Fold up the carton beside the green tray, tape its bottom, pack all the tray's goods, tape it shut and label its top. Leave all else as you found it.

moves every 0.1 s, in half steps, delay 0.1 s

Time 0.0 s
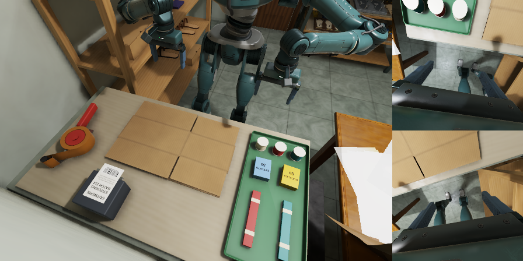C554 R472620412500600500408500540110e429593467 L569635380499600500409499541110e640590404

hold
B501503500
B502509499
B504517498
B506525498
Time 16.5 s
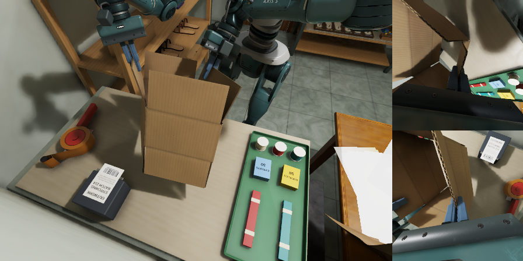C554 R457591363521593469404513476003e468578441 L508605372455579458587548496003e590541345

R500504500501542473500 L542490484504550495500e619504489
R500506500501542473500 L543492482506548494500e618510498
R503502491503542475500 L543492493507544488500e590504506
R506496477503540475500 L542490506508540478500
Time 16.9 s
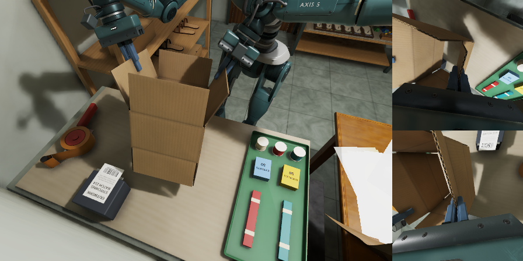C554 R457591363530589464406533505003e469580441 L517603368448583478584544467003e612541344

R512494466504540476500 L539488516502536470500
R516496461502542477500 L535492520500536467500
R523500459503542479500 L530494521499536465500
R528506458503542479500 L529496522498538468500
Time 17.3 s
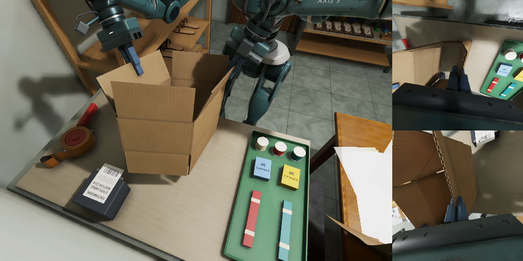C554 R460591356533585459418547532003e473579438 L525601371465593491580526446003e612537345

R534510457500544478500 L523498521497538469500
R535514458499542479500 L519502521499538472500
R525508472499530487500 L511502517500530481500
R509502492497516492500 L505502504
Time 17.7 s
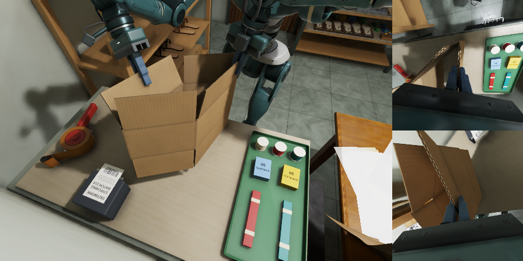C554 R467594349531583454436554554008e478582435 L530601375484599494569507428008e606534346

R492510522498514494500 L510504472501516494500e518506498
R485526548500520493500 L516506437503520491500e531516497
R489534564503522491500 L513508418502522489500e526520495
R502532570505522490500 L505508411498524489500e511518495
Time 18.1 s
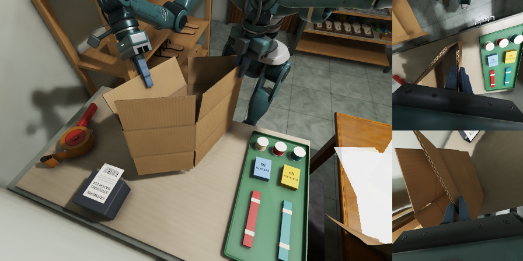C554 R465597355527582450444555561006e477594441 L532601366490599497562504422006e610536345

R515522571507520488500 L491506413496524491500e492510495
R526516566506520487500e496554545 L478504414497524492500e476508496
R539512560506520487500e486544552 L466504417496522493500e461506494
R551512557507520488500e485538550 L454506422496522493500e447506496
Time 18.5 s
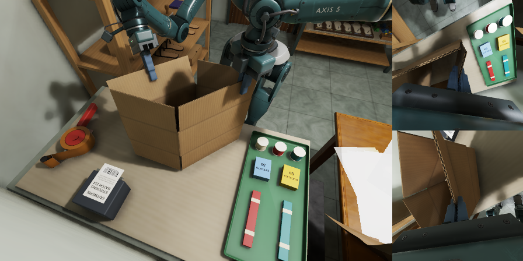C554 R468602369523583449457555571003e477606451 L530602349498600498549499413003e605538345

R563510550507520488500e491530541 L444510432497522495500e435506499
R567510538505518490500e493524533 L440514441496520498500
R547508522502510492500e496514519 L458510465496514500500
R522508508 L482508488
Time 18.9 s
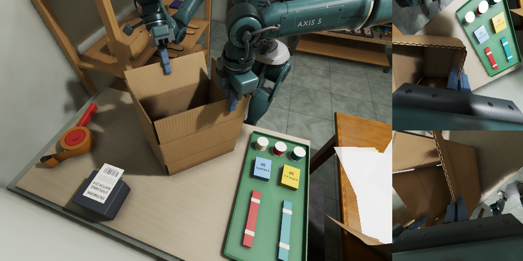C554 R479603378518585450469553579003e474611458 L519603336503600496536496407003e592539345

hold
hold
R506508498504498495535 L498508497499502503531
hold
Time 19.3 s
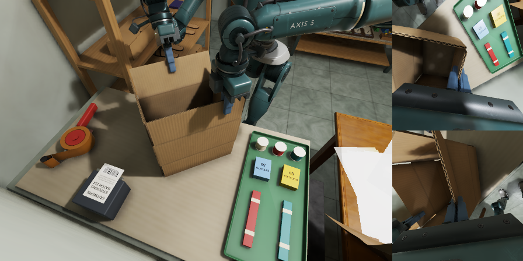C554 R480603378518584450470554579003e474611458 L519603335503600496535495406003e592539345

hold
L499502498
hold
hold
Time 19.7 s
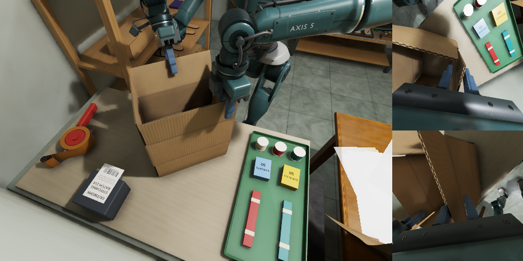C554 R481604378520585451471553580038e475611458 L518604335502600496534496406034e592540345

R497474509e479482504 L500474500
R490432525e441448512 L499424503
R483408525499490506540e420418513 L500408514500484500500
R480414506497474514540e428406503 L505438530506456501500
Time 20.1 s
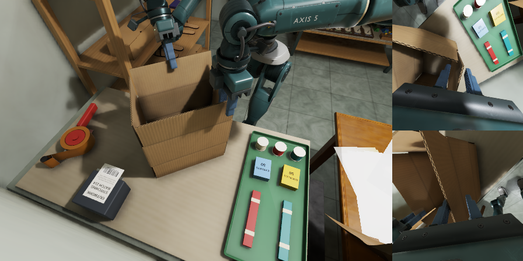C554 R480595381520585451470553579039e465601459 L518594335501600496535496407034e593535346

R480436473495458522540e445400495 L511476538508432502500
R481458445492444529540e461400487 L513494542511422502500
R479474435491436534540 L510500546511420502500
R479486435491434537540 L509500547509420503500
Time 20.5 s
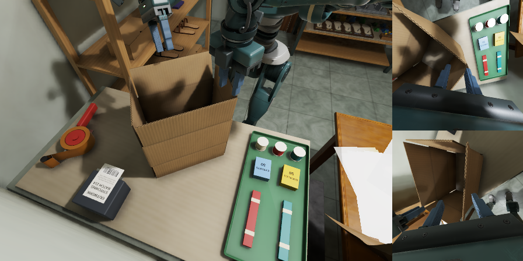C554 R475583374521587455437548561075e457581456 L520588344500600502575501434034e596532347

R481496434491432537500 L510500546509418503466e524488504
R480504432491432537500 L510500546511418502500e527488504
R481508434491434537500 L510500546512418504500e527488504
R481512434491434537500 L509500544512418504500e528486506
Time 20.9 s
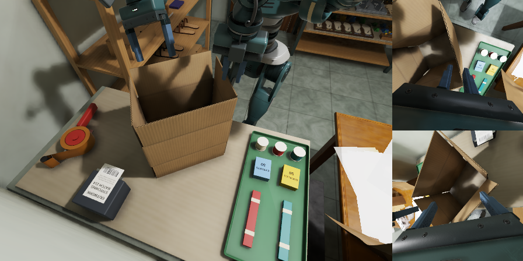C554 R471582361519589459406529519110e461571446 L523588354495600508599506487016e602530348

R480520432491432537500 L509500544511420502500e526486507
R480532429491432537500 L509500544511420502500e524486508
R483532444493448530500 L508500542511418502500e525484510
R493518471496474517500 L508500542511418502500e524480511
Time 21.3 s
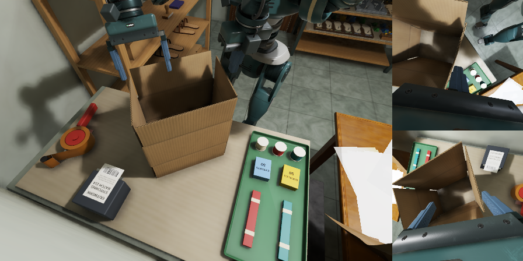C554 R466587347515591462404504472110e471562436 L525588363487599510589507545000e607526349

R497506492499492506500 L509498544511418502500e520478513
R500502500 L509498544509418503500e517476515
L508500542509418503500e514474517
L510500541512420504500e511470521
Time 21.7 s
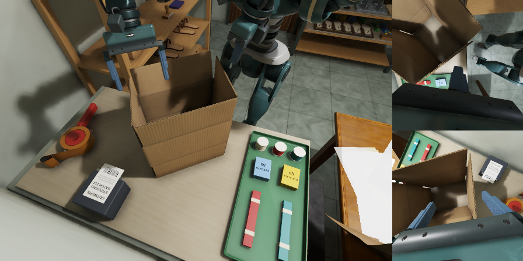C554 R466588345514591462406500465110e472561436 L527588372479598506548505588000e611521353

L509500532511436502500
L504498517506468501500
hold
hold
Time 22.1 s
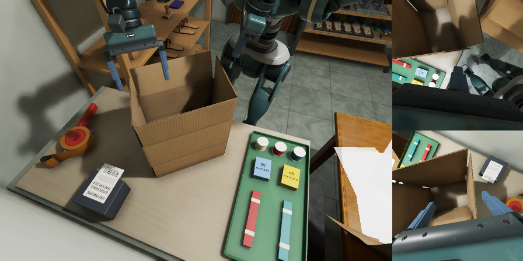C554 R466588345514591462406500465110e472561436 L528588377476597503513500599000e612518355

hold
R486538500500498500500 L494528502500498500500
R473570499 L488556500e470520484
R477560498 L486572500e466532477
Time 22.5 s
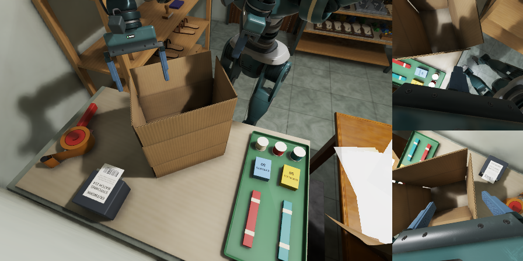C554 R464593345514592462406500465110e472565436 L527592377476597503513500599000e609519353

R494520499 L482564498500498500500e470528479
R520496509504498502500 L474530493501498509500e481518489
R539490516509500503500 L460498486502500518500
R544496517512500504500 L452492481501500521500
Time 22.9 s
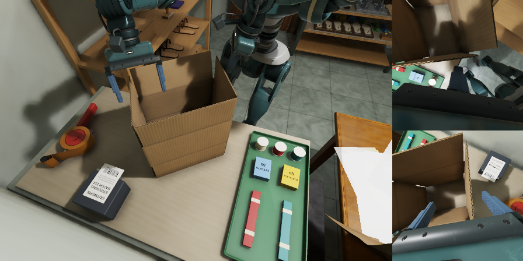C554 R465597346514592464407500464110e471566436 L522602376472596504512500599000e605524350

R543504515512500504500 L451504479501500521500
R541510516512500504500 L449514480502500522500
R541516516512500504500 L449522480502500522500
R540520514512498504500 L454534480502500522500
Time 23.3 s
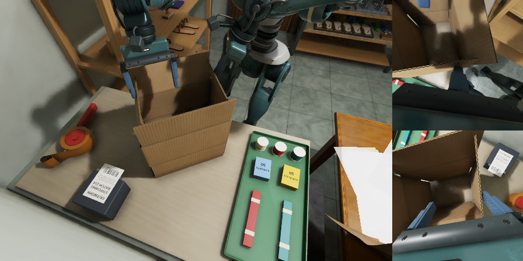C554 R473598349510595472406499465110e472568436 L512602373458590506512500599000e603529348

R538524514514498503500 L459540481501498521500e488546482
R535526513513500501500 L470540484500498512500e486542485
R534530512513500501500 L478538488e480526491
R530534509511500502500 L485534491
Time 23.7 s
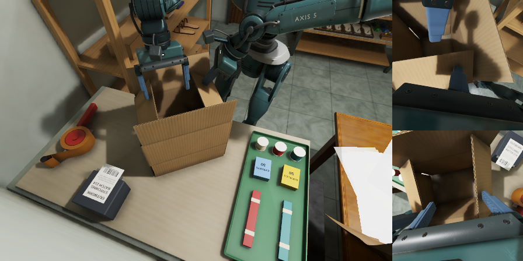C554 R480603352507598480407499464110e474571435 L504610370447585506512500599000e600536345

R524536508511500502500 L490532492
R519540507 L494522494
R515540505504500500500 L498512497
R511542502 L505500497
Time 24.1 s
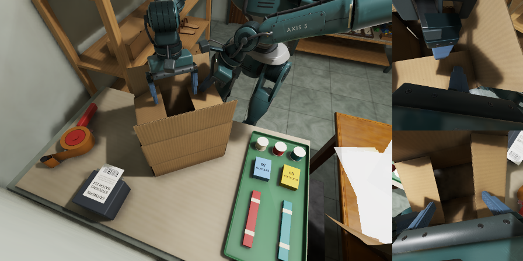C554 R485610353504599485407499464110e476574434 L503614369447585506512500599000e598538345

R507540500 L514486496
R504532502 L526468495
R501528502 L528456496
L519470497
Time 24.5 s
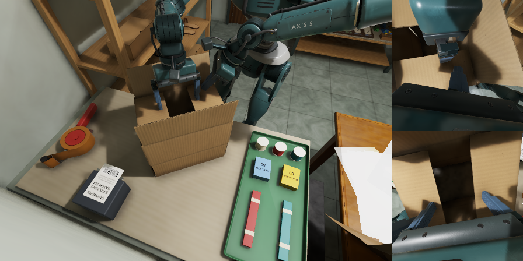C554 R486616354504599486407499464110e476577435 L506609368447585506512500599000e604536345

R502510499 L507490500
hold
hold
L503456467500498500500
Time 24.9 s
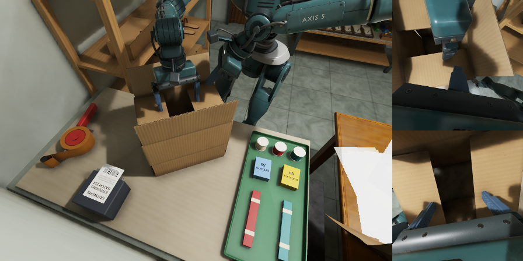C554 R486617354504599486407499464110e476578435 L508607368448585506512500599000e606536345

L508414435500496500500e541484509
L511402414502496499500e541486509
L513416406501494497500e528494506
L513446391501494497500e517504501
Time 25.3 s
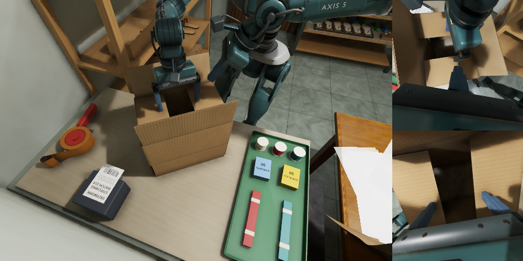C554 R486617354504599486407499464110e476578435 L509591355448585505509500600000e613534347

L514476379499492498500
L516504373500492496500
L514522381500492496500
L509554425499494498500
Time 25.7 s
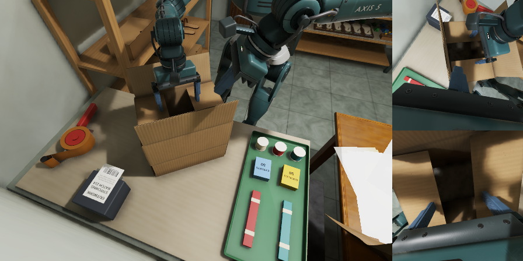C554 R486617354504599486407499464110e476578435 L512586329450587502504500600000e613538345

L503574472e496522493
L496550512
L487510535
R500506500 L483494547
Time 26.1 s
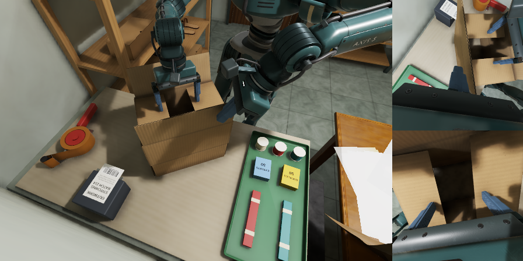C554 R486617354504599486407499464110e476578435 L512597325450587501502500600000e612540345

L482498550
L480508551
L480516551
L483522547
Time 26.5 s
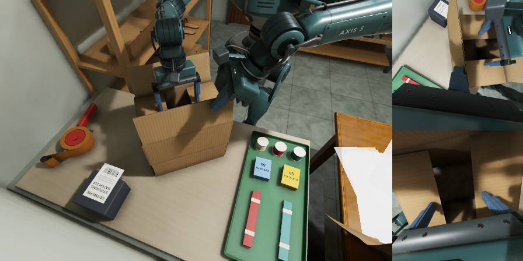C554 R486617354504599487407499464110e476578435 L509597335450587500501501600000e610538345

L484528541e481492500
L484536539
R501498497499500498460 L487540535
R500460500499498498460 L487544528
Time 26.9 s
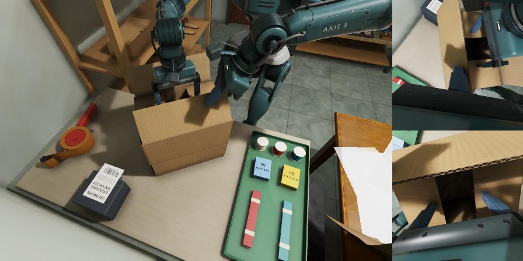C554 R486617354504599487407499464110e476577435 L506602343450587500502501600000e607537345

R497414507498496497460 L490550521
R486394523494488494460e467456515 L495562515
R478398540490478492460e448466534 L498568508e486536490
R472412556487472492460e439480549 L499550503e495532492
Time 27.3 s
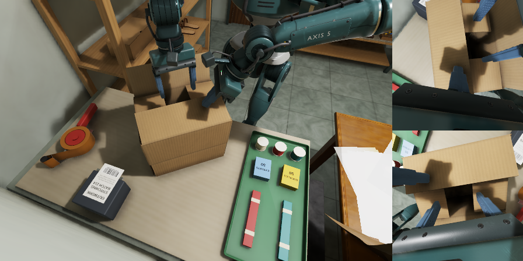C554 R485600358508598484409501459077e470570438 L505612347449586501502500600000e604541344

R470424567486470490460e434482560
R463452579482462488460e424498585
R458484587480456484460e425516601
R463522576483462485460e444538594
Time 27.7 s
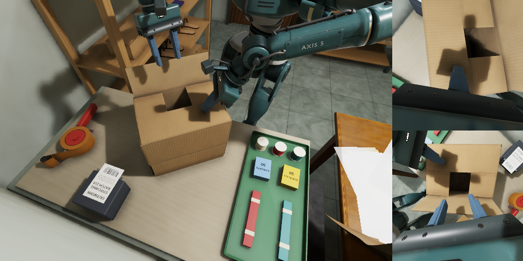C554 R478586373520595476422500437041e455570455 L504614348449586501502501600000e604543343

R474548555488472489464e466544572
R487572528494484494500
R496576505
R505542482
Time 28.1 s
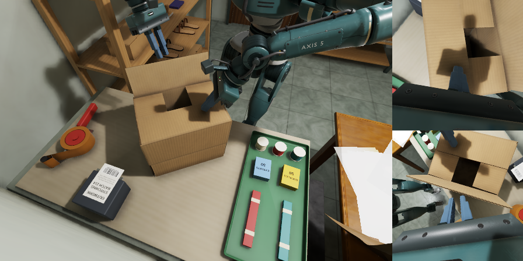C554 R473597383531591473434500424005e450579466 L504614348449586501502501600000e604543343

R510500467
R513480454
R516482447501502502500
R518492443501506502500
